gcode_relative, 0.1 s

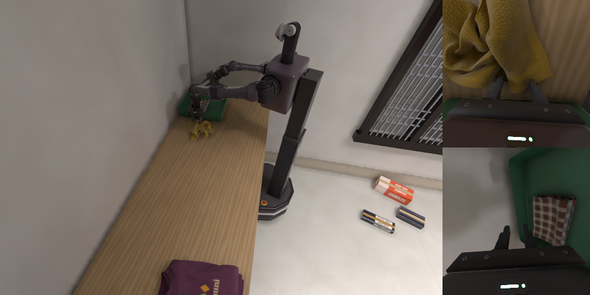R 709 -103 197, 70 36 -61, -60 -16 -78, 27. L 609 147 23, 0 0 -100, 96 29 0, 54. Base. Camera -276 1265 1145, 36 -61 -70, -85 -52 2

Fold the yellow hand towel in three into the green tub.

T2 G91 G1 X0.0 Y0.0 Z0.0 A0.0 B0.0 C0.0 S45.4
